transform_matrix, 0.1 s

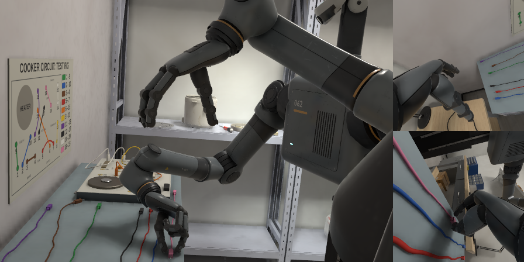R 465 -46 22, 20 66 -72, -85 49 21, 6, tips 17 30 124, 25 62 125, 6 44 75, -13 40 67. L 547 184 372, 0 0 -100, -100 0 0, 96, tips 17 13 122, 29 -106 123, 6 -107 125, -18 -107 121. Base. Camera 769 811 468, -37 -91 -17, -93 36 8
right matrix: -0.493 -0.845 0.205 0.465 -0.568 0.491 0.661 -0.046 -0.659 0.210 -0.722 0.022; gripper: 0.006; thumb: 0.017 0.030 0.124; index: 0.025 0.062 0.125; middle: 0.006 0.044 0.075; ring: -0.013 0.040 0.067
left matrix: 0.000 -1.000 -0.001 0.547 -1.000 0.000 0.000 0.184 0.000 0.001 -1.000 0.372; gripper: 0.096; thumb: 0.017 0.013 0.122; index: 0.029 -0.106 0.123; middle: 0.006 -0.107 0.125; ring: -0.018 -0.107 0.121
base: 0.000 0.000 0.000

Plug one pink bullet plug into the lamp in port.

right matrix: -0.494 -0.845 0.205 0.465 -0.568 0.492 0.659 -0.046 -0.658 0.209 -0.723 0.016; index: 0.024 0.062 0.125; ring: -0.013 0.041 0.067
left matrix: 0.000 -1.000 0.000 0.547 -1.000 0.000 0.000 0.184 0.000 0.000 -1.000 0.372
